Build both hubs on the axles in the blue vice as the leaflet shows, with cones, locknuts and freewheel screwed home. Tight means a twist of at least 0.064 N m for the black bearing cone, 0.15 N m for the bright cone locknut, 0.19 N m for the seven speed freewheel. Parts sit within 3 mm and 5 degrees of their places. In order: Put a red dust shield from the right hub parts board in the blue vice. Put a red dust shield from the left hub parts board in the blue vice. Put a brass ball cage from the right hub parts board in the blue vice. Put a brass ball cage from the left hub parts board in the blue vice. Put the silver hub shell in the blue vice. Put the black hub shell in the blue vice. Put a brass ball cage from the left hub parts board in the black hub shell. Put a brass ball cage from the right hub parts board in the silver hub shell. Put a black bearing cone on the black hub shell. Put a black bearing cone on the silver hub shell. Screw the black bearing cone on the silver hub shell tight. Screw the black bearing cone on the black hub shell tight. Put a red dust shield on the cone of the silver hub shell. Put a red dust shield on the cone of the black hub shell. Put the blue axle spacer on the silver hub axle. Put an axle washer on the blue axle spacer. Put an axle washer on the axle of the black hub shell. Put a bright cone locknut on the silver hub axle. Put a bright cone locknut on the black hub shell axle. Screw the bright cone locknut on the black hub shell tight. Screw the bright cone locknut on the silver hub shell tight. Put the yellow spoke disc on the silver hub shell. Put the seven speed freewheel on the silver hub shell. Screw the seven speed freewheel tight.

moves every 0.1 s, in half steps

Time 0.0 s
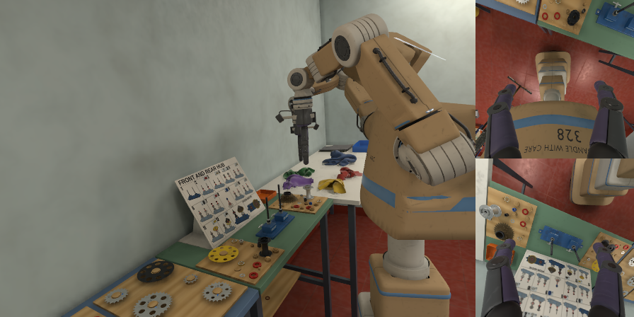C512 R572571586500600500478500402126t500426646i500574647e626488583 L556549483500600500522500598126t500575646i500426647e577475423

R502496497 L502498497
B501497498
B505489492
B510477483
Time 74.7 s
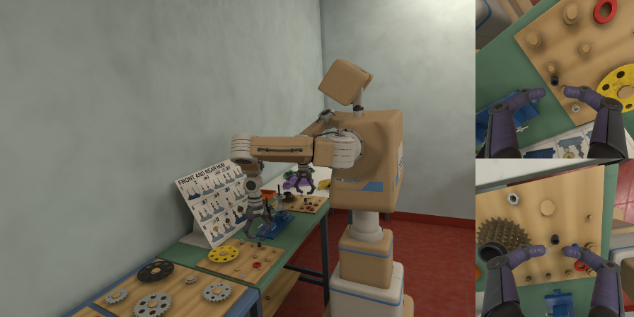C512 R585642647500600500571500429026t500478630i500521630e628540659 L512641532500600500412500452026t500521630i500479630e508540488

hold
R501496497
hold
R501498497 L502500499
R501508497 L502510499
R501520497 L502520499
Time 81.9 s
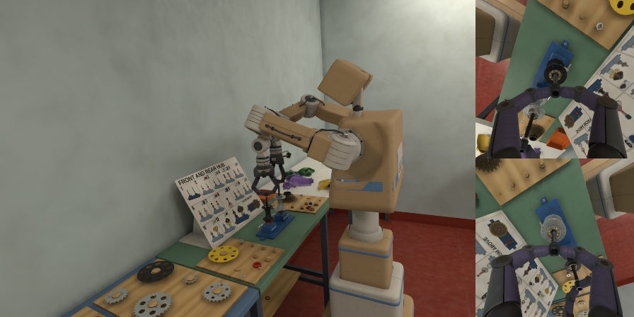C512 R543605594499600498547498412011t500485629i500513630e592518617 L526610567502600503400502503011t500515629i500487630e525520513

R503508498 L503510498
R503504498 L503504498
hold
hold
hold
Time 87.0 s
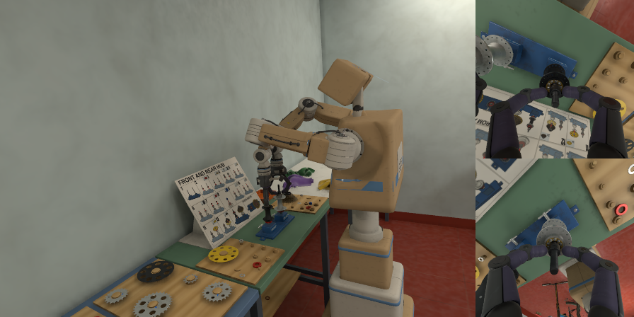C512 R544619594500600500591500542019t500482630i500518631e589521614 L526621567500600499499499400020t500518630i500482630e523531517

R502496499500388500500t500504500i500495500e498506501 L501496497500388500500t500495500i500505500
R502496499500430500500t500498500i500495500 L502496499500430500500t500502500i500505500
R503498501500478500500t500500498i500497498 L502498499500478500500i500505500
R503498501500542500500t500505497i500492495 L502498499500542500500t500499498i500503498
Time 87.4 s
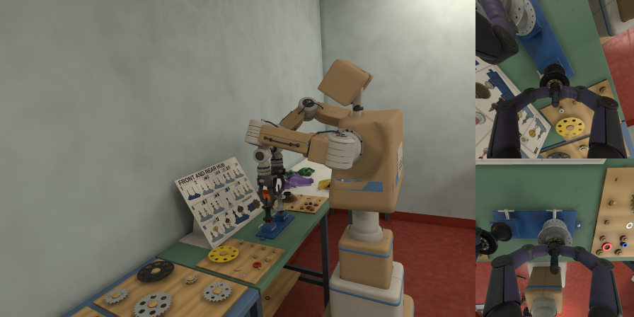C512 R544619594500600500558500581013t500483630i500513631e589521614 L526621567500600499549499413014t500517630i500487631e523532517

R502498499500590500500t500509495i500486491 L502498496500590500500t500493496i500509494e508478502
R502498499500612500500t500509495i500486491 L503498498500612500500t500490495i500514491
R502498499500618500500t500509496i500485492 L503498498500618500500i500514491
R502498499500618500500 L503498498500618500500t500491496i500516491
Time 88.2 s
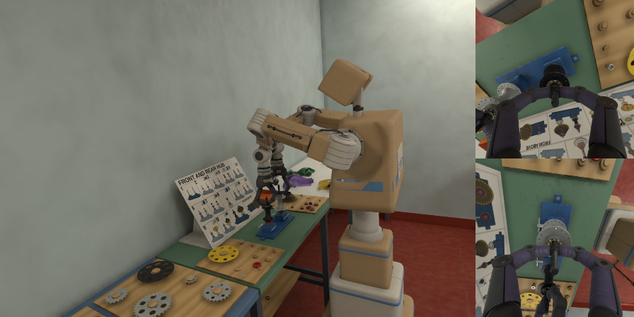C512 R544619594500600500583500444010t500486629i500513630e588530619 L526621567500600500414500449010t500514629i500487631e527523518

R503498501500620500500e499504498 L501498497500620500500e509488504
R503498501500618500500e500498496 L501498497501618502500e502500503
R504500500500618500500e498496494 L501498497501616502500
R504500500500618500500 L501498497500616500500e501500502
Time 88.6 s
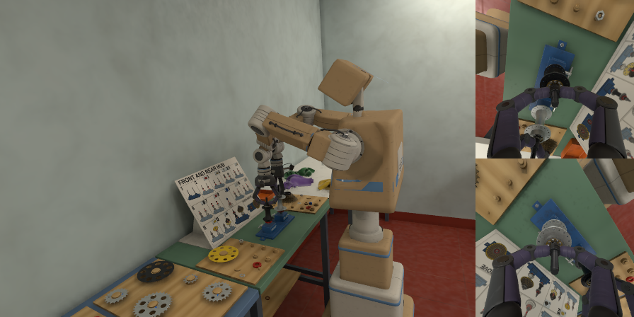C512 R543619594500600500512500401010t500486629i500513630e588529618 L526621567500600500405500531010t500514629i500487631e529521518

R504498500500616500500e499504498 L502498499500616500500e498504501
R504500500499616498500e499504498 L502498499500618500500e496510500
R504500500500618500500e498502497 L502498499501618502500e496508500
R504498500500616500500e499502498 L502498499501616502500
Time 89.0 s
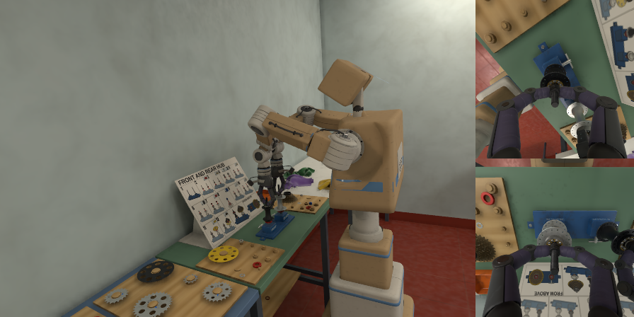C512 R543619594500600500434500424010t500486629i500513630e588530619 L526621566500600500459500591010t500514629i500487631e528521518

R504500500500616500500t500506496i500487493e499504498 L502498499500616500500t500493497i500513493e501502502
R504500500500616500500t500502499i500495498e499504498 L502498499500618500500t500498499i500505498e498506501
R504500500500608500500t500499500i500501500 L502500499500608500500t500501500i500499500
R504500500500572500500t500497500i500503500 L502500499501572502500t500503500i500497500
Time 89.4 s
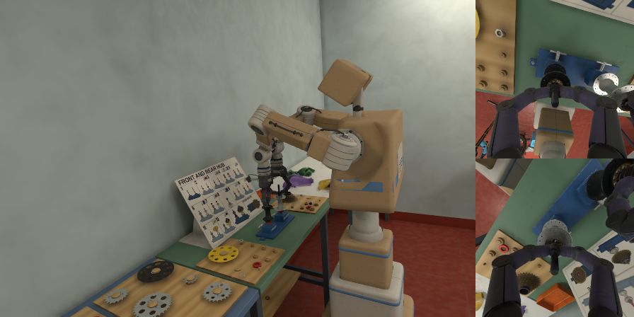C512 R543619594500600500400500496011t500486629i500514631e588531619 L526621566500600500539500592011t500515630i500487631e529521518

R504498500498520501500t500495500i500505500 L502498499500520500500t500505500i500495500
R502496499500458500500 L502496499500460500500i500496500
R502496499500410500500t500498500e500480488 L502496499500410500500t500502500i500496500
R501498497500388500500 L503498498500386500500i500498500
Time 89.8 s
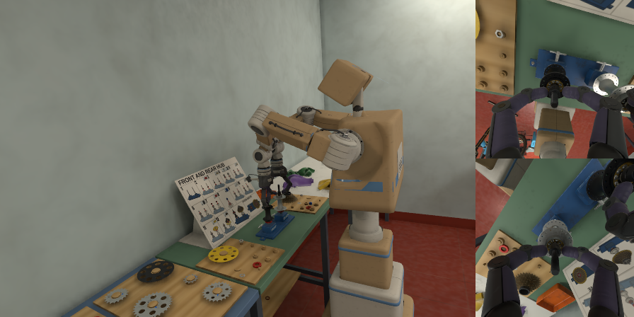C512 R544619594500600500403500477021t500481629i500518631e588530619 L526621567500600500521500598021t500519630i500482631e528522518

R503498498500384500500i500501500 L502498499500384500500
R503498498500380500500t500500501 L502498499500382500500
R503496501500382500500 L502498499500382500500
R504496500500382500500 L503498498500380500500
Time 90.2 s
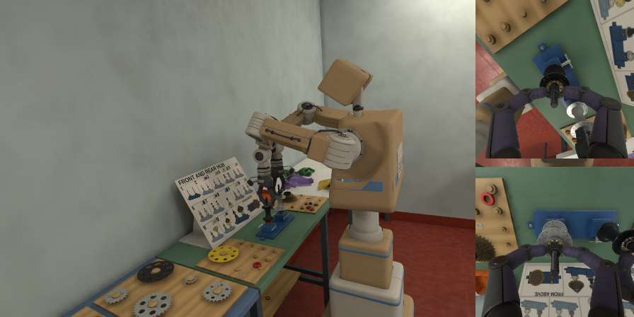C512 R544619594501600500451500413022t500481630i500519631e588525616 L526621567500600500442500581022t500519630i500481631e525527517

R502496499500382500500 L503498498500382500500
R502498499500382500500 L503498498500382500500e498518504
R502498499500384500500e501490490 L502498499500384500500
R504496500500384500500e500498496 L502498499500384500500e502504503
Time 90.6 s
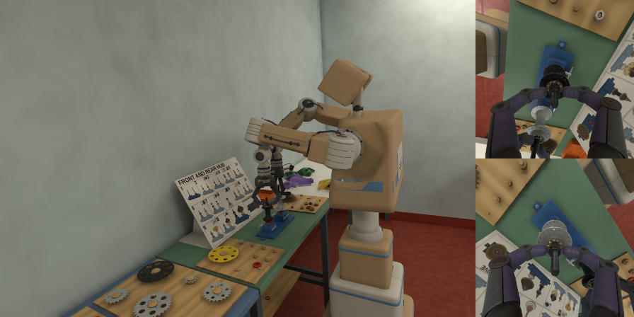C512 R543619594501600500522500402022t500481630i500519631e589521614 L526621567500600500402500521022t500519630i500481631e523531516

R504498500500380500500e499502498 L502498499500380500500e502502503
R503498501500382500500e498504501 L503496498500382500500e505500504
R502498499500384500500e498504501 L503496498500384500500e502502503
R502498499500382500500e499502498 L502498499500382500500e502504503
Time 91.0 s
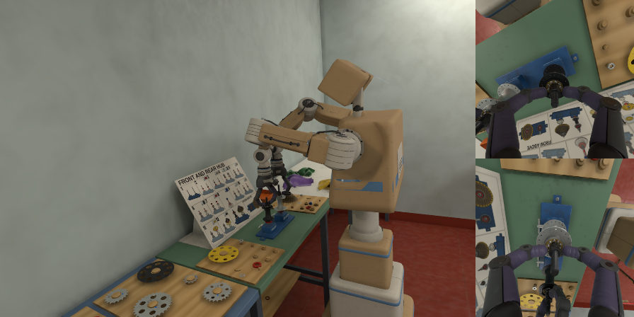C512 R544619594500600500592500461022t500481630i500519631e589521614 L526621567500600500425500433022t500519630i500481631e523531516

R503498498500382500500e499502498 L502498499500382500500e502502503
R504496500500384500500e500500500 L503498498500384500500e501504502
R502496499500384500500e500500500 L503496498500384500500e501502502
R502498499501380502500e499502498 L502498499500380500500e501502502
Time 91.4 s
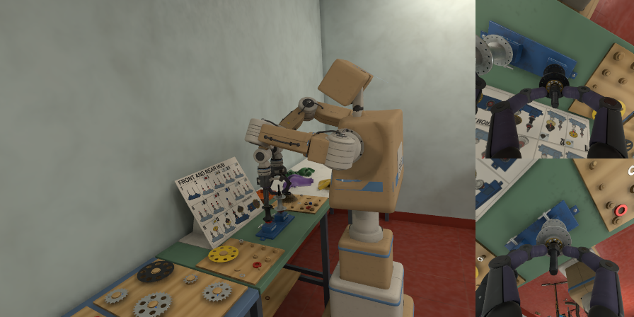C512 R544619594500600500590500543022t500481630i500519631e589521614 L526621567500600499500499400022t500519630i500481631e523531517

R502498499500390500500e498504501 L502498499500390500500e500504500
R502498499500428500500 L502498499500428500500
hold
hold
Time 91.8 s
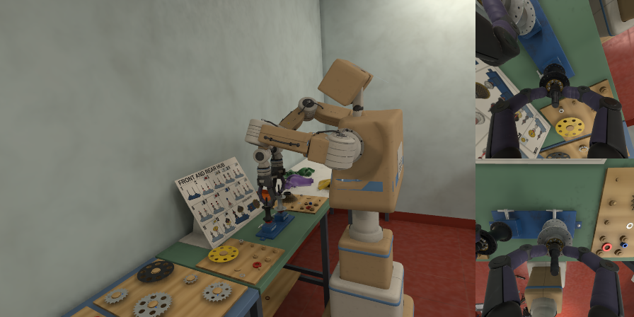C512 R544619594500600500557500582022t500481630i500519631e589521613 L526621567500600499550499413022t500519630i500481631e523532517

R503496501498500501500
hold
R502496499500500500500
R503498498
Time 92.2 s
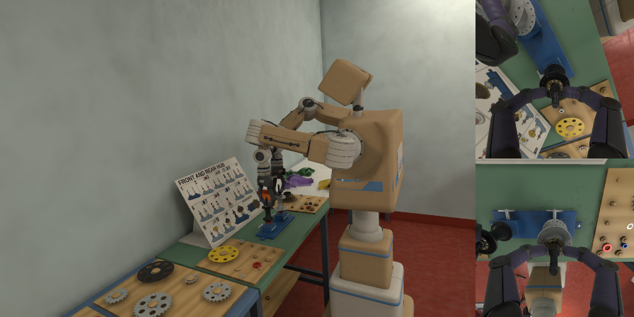C512 R544619594500600500557500582022t500481630i500519631e589521614 L526621567500600499550499413022t500519630i500481631e523532517

Rt500505500i500495500 Lt500495500i500506499
hold
Rt500504500i500495500 Li500505500
Rt500498500i500495500 Lt500502500i500505500
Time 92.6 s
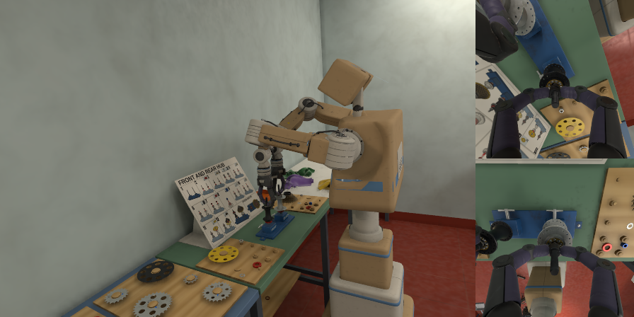C512 R544619594500600500557500582013t500485631i500515631e589521614 L526621567500600499550499413013t500515630i500486631e523532517

Rt500498499i500499499 Lt500500499i500502499
Rt500503497i500494496 Lt500496497i500508495
Rt500508496i500489493 Lt500491496i500513492
Rt500510495i500485491 Lt500491495i500514491
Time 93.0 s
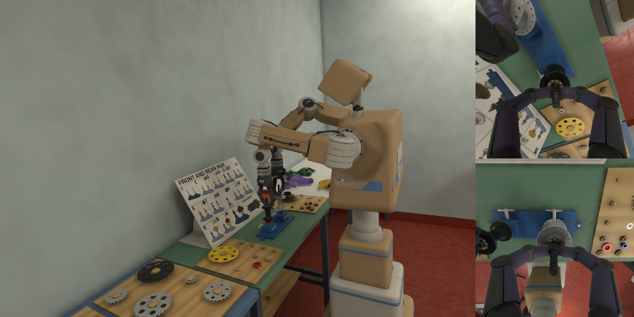C512 R544619594500600500557500582011t500485629i500513630e589521614 L526621567500600499550499413011t500515629i500488630e523532517

R502496499500508500500 L502496496500506500500t500491496i500515492
R502496499500546500500t500509495i500485491 L503496498500546500500
R502496499500588500500 L503498498500588500500
R502498499501612502500t500509495i500484491 L503498498500610500500t500491495e511474502
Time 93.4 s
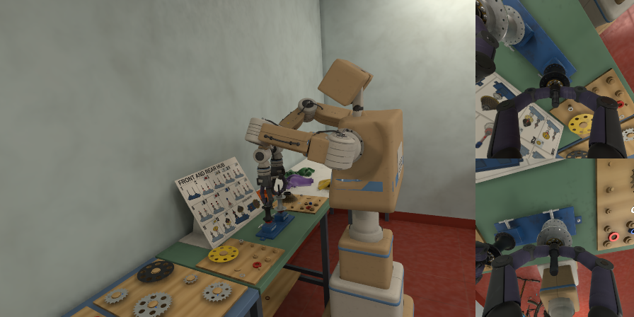C512 R544619594500600500579500561011t500485629i500513630e589523615 L526621567500600499521499402010t500514629i500487630e524530517

R502498499500618500500 L503498498500618500500
R502498499500618500500 L502498496500620500500
R502498499500618500500 L502498496500618500500
R502498499500620500500 L501498497500618500500
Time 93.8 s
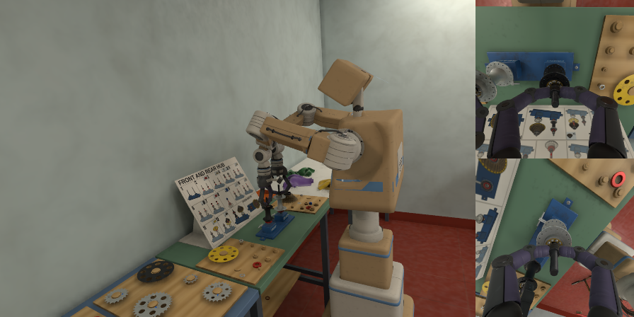C512 R544619594500600500598500482010t500486629i500513630e588528618 L526621567500600500441500419010t500514629i500487630e526525517

R502498499500618500500e497514502 L502498499500618500500e518478510
R502498499500618500500 L501498497501620502500
R503498501500616500500e498502497 L501498497501616502500e508494505
R503498501500618500500e500496496 L501498497500616500500e501504502
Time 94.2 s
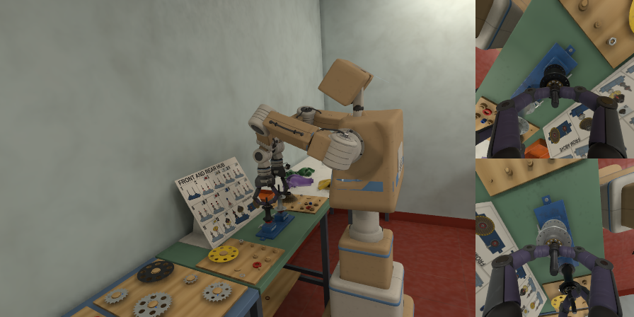C512 R544619594500600500553500415010t500486629i500513630e588531619 L526621567500600500401500489010t500514629i500487630e529521518

R503498501500618500500e500498496 L502498499500618500500e497508502
R503498501500616500500e499504498 L502498499501616502500e498508504
R503498501500618500500e499504498 L502500499501616502500e499504503
R503498501500616500500e499502498 L502498499501616502500e501502502
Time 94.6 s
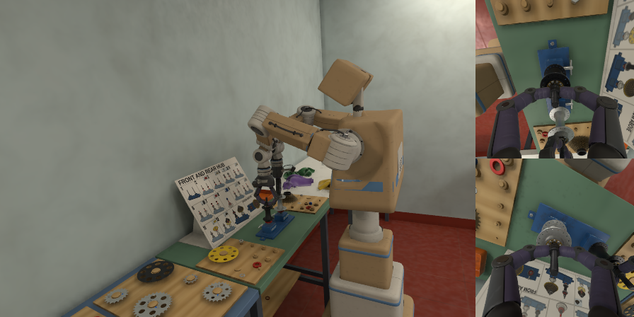C512 R543619594500600500471500404010t500486629i500513630e588530619 L526621566500600500426500567010t500514629i500487630e528521518

R503498501500616500500e499500498 L502498499501618502500e502502503
R504498500500616500500e499500498 L502498499500616500500e502504503
R504498500500620500500t500507496i500488493e498504501 L502498499500620500500t500493496i500512493e502502503
R504498500500616500500t500502499i500495498e498504501 L502498499501616502500t500498499i500505498e499506503
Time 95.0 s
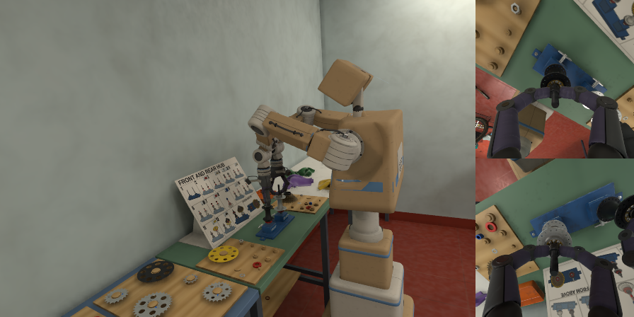C512 R543619594500600500415500448010t500486629i500513630e588530619 L526621566501600500489500599010t500514629i500487630e529521518

R504498500500610500500t500499500i500501500 L502500499501610502500t500501500i500499500e499506503
R504498500500572500500t500497500i500503500 L502500499500572500500t500503500i500497500
R504498500498522501500t500495500i500505500 L503498501500522500500t500505500i500495500e497510502
R504498500500460500500 L503496501500460500500
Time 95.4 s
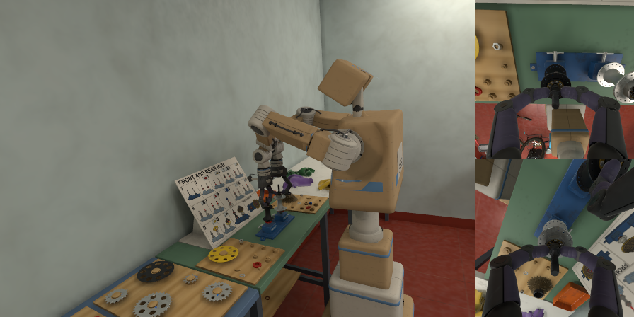C512 R543619594500600500400500507015t500484629i500515631e588531619 L526621566500600500549500587015t500517629i500485631e528522518

R503498498500410500500t500498500i500502500e501480490 L502498499500410500500t500502500i500497500
R501496497500386500500i500501500 L502498496500386500500i500498500
R502496499500384500500i500501500 L502498496500384500500
R502498499500382500500 L503498498500384500500
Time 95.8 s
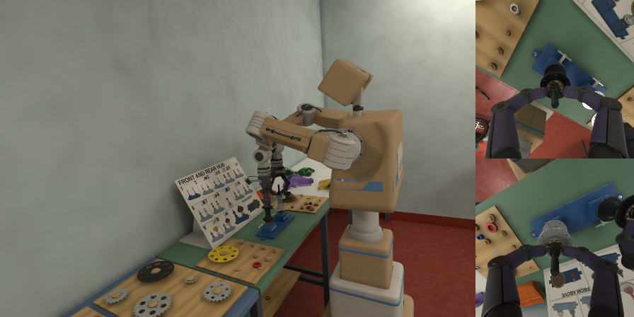C512 R544619594500600500420500440021t500481629i500518631e588527617 L526621566500600500480500598022t500520629i500481631e525526517

R503498501500382500500t500500501 L502498499500382500500t500500501
R503498498500384500500 L502498499500384500500e498518504
R503496498500382500500 L502498499500382500500
R502496499500380500500 L503496498500380500500e502510506
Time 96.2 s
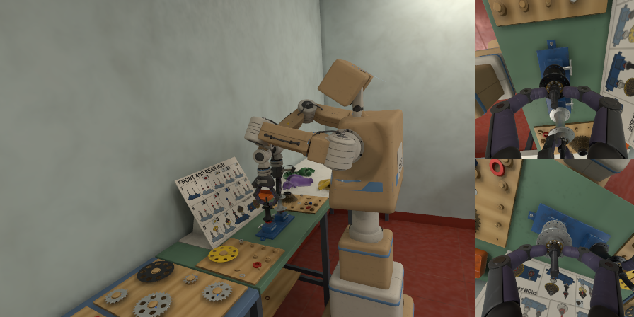C512 R544620594501600500480500402022t500480630i500519631e588523615 L526621567500600500420500560022t500520630i500481631e523530516

R503496501500380500500e499492491 L503496498500380500500
R502498499500382500500e499502498 L502498499500382500500e500506504
R504498500500384500500e498504501 L502498499500382500500e503504505
R503498501500384500500e499502498 L502496499500384500500e503500505
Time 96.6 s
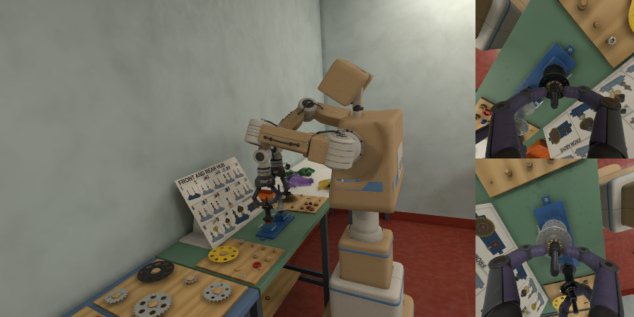C512 R543620594500600500560500420022t500481630i500519631e589521614 L526621567500600500402500480022t500520630i500481631e523531516

R503498501500382500500e499500498 L503498498500382500500e504500502
R503498498500384500500e498500497 L503498498500384500500e504502502
R503496498500382500500e499500498 L502498499500382500500e504500502
R502496499500384500500e498504501 L502498499500384500500e501504502
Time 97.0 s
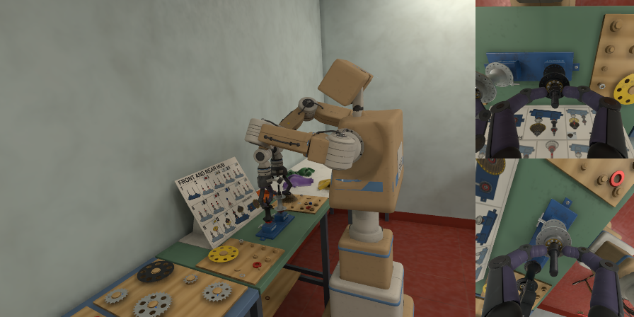C512 R544619594500600500600500501022t500481630i500519631e589521613 L526621567500600500458499409022t500520630i500481631e523531517

R502498499500382500500t500505500i500495500 L502498499502382499500t500495500i500505500e501502502
R502498499500384500500e498504501 L502496499502384499500e500502500
R503496498500388500500t500505500i500495500 L502496496500388500500t500495500i500505500e501500502
R503496501498430501500t500498500i500495500e499506506 L503496498500428500500t500497500i500505500
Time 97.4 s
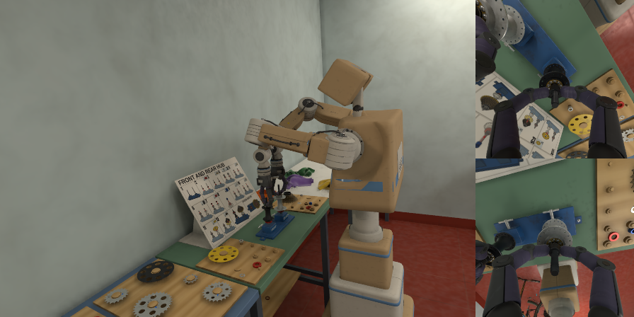C512 R544619594500600500566500575013t500485631i500515631e589520613 L526621567500600500539500408013t500515631i500485631e523531517

R504498500500480500500t500499499i500499499 L503498498500480500500t500502499i500501499
R503498501501542502500t500503497i500494496 L502498499500542500500t500498497i500506496
R501498497501590502500t500508495i500489493 L502498499500590500500t500494495i500512493
R502498499500614500500t500510494i500486491 L503498498500614500500t500491495i500515491
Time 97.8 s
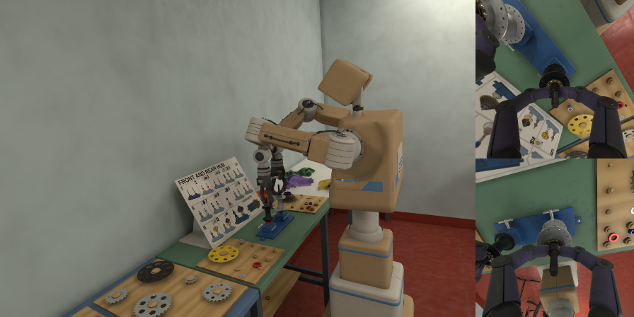C512 R544620594500600500573500569011t500485629i500513630e589523615 L526621567500600500531500405012t500515629i500487630e524530517

R502498499500618500500t500509495i500486492 L503498498500620500500i500514492
R502498499500618500500t500509496i500485492 L503498498500618500500t500491496i500515492
R502498499500618500500 L503498498500618500500
R502498499500618500500 L503498498500618500500e517476508
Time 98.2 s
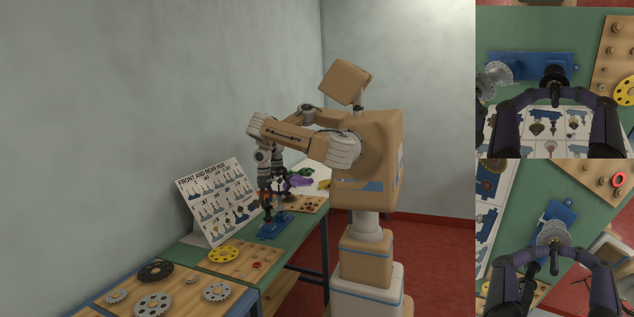C512 R544619594500600500598500482010t500486629i500513630e588528618 L526621567500600500442500419010t500514629i500487630e526526517

R503498501500620500500e497516502 L503498498500620500500
R504498500500618500500e497510499 L502498496501618502500
R504498500500616500500e499504498 L501498497501616502500e505496504
R503498501500618500500e498502497 L501498497500618500500
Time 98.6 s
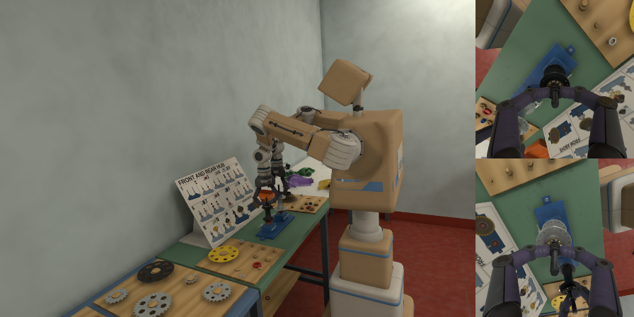C512 R543619594500600500552500415010t500486629i500513630e588530619 L526621567500600500401500489010t500514629i500487630e528521518

R503500501500618500500e498500497 L501498497500618500500e501502502
R504498500500618500500e499502498 L501500497501618502500e497508502
R504498500500616500500e499502498 L501500497501616502500e496510500
R504500500500620500500e499502498 L502500499501618502500e501502502
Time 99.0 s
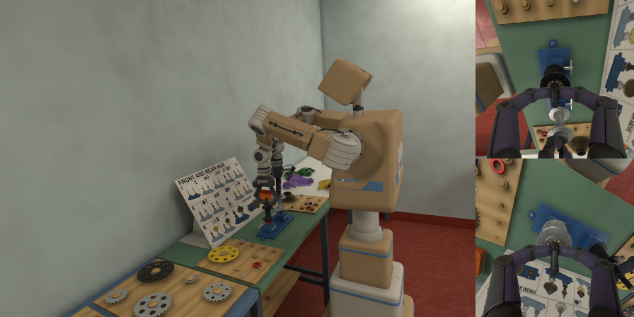C512 R543619594500600500482500402010t500486629i500513630e588530619 L526621567500600500419500558010t500514629i500487630e528521518

R504500500500620500500e499504498 L502498499501618502500e502502503
R504500500500618500500e499504498 L502500499501618502500e499506503
R504500500500616500500t500506497i500487493e500504500 L502500499500618500500t500494496i500512493e498510504
R504500500500616500500t500502499i500495498e500502500 L502498499500616500500t500498499i500505498e499506503
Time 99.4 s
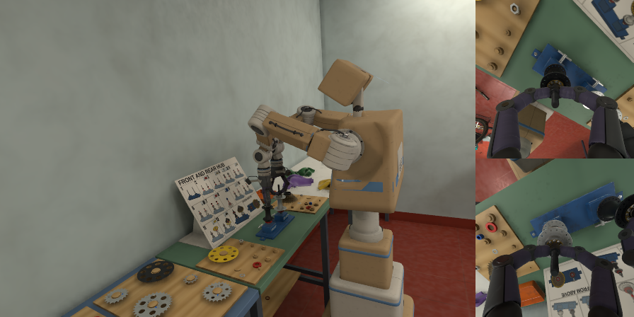C512 R543619594500600500409500458010t500486629i500513630e588530619 L526621566500600500500500600010t500514629i500487630e528521518

R504500500498608501500t500499500i500501500 L500498500500608500500t500501500i500499500e498510504
R504498500498570501500t500497500i500503500 L502498499501570502500t500503500i500497500
R504498500500530500500t500495500i500505500 L502498499501530502500t500505500i500495500
hold
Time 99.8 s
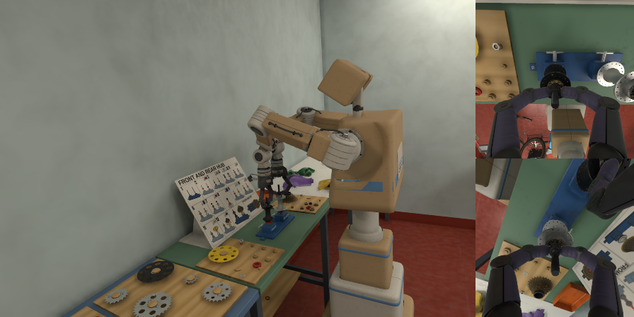C512 R544620594500600500400500508015t500484629i500516631e588531620 L526621566500600500549500587015t500517629i500485630e528522518

Rt500498500 L502498499500500500500t500502500i500497500
hold
hold
R502498499500454500500e499488491 L502496499500454500500
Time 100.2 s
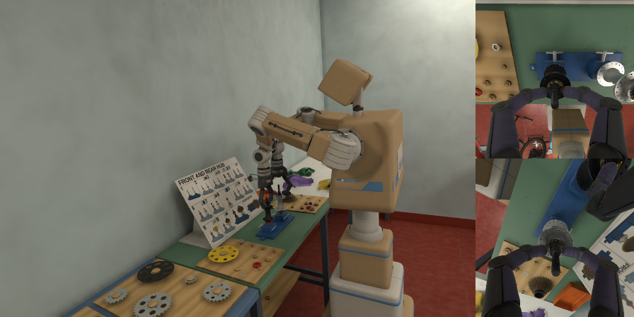C512 R544620594500600500400500506021t500481629i500519631e588531619 L526622567500600500548500588021t500520629i500482630e528522518

R502498499500406500500 L502496499500406500500
R502496499500384500500 L503498498500384500500
R502496499500384500500e501474483 L503498498500384500500
R502498499500382500500 L503498498500382500500
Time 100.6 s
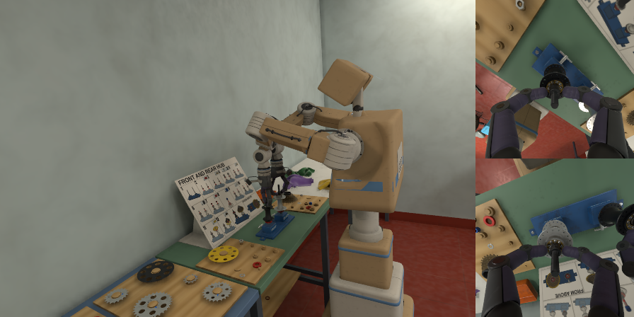C512 R544620594500600500420500440021t500481629i500519631e588526617 L526621567500600500480500598021t500520629i500482630e525526517

R503496498500382500500t500499501 L502498499500382500500
R503496498500382500500 L502498499500382500500
R502496499500380500500 L503498498500380500500
R503498501500382500500e499494491 L502498499500382500500e499510503
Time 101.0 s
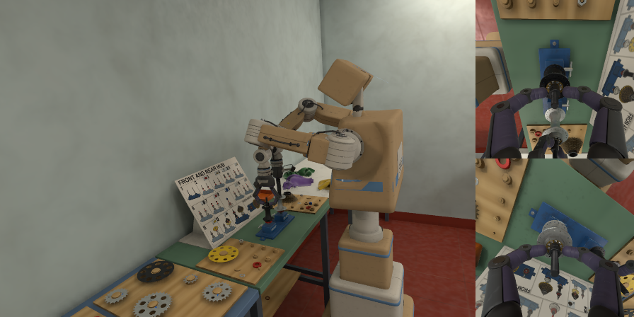C512 R544620594500600500491500400022t500480630i500519631e589522614 L526621567500600500414500551021t500520629i500482630e523532516

R502498499500382500500e498500497 L502498499500382500500e506500506
R504498500500384500500e497506499 L503498498500384500500e503500505
R503498498500382500500e497504499 L503498498500382500500e504502502
R502498499500384500500e499504498 L502498499500384500500e502504503
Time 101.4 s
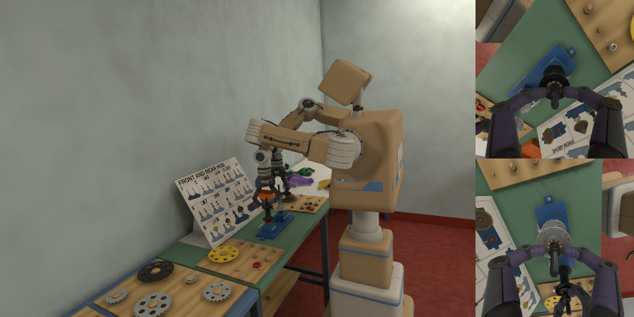C512 R544620594500600500576500435022t500480630i500519631e589521614 L526622567500600500409500460021t500520629i500481630e523531516

R502498499500380500500e498502497 L502496499500380500500e502502503
R503498501500384500500e497504499 L502496499500384500500e502502503
R504496500500384500500e498504501 L503498498500384500500e501504502
R502496499501382502500 L503498498500382500500e501502502
